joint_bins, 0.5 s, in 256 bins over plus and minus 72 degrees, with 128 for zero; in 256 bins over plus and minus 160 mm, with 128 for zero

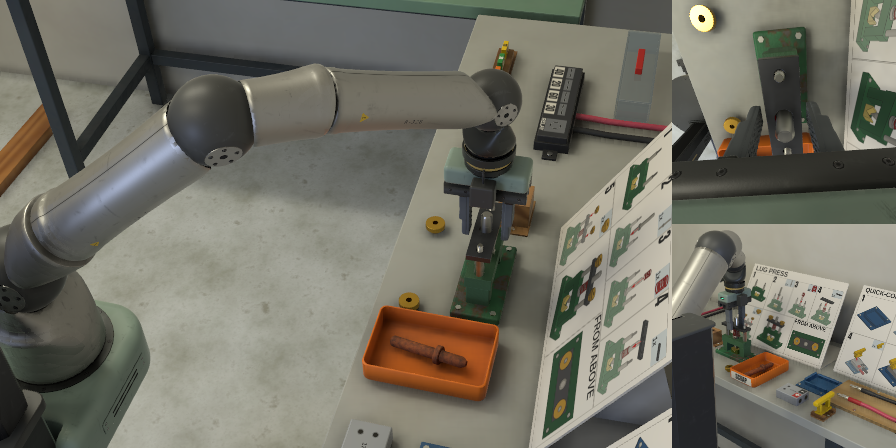R joints 82 46 33 73 -25 68 -47, 325 -554 120, 0 0 -100, 0 -100 0, 44. Torso joints 511. Base. Camera -672 -725 1132, 66 26 -70, 29 -95 -8

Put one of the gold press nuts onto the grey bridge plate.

127 124 129 123 131 137 126 101 128 128 128 128
